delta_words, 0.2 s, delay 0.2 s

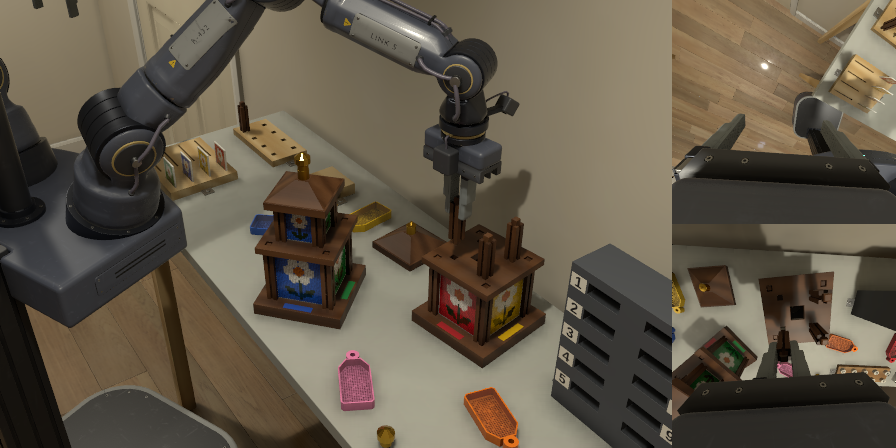R 162 656 1016, 0 100 0, 65 0 -76, 17. L -635 550 1709, 0 100 0, 82 0 -57, 110. Base. Camera 885, -2 56 83, 100 4 0

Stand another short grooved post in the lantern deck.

R down 20 tipaway 0 close 9 L right 0 B500500500
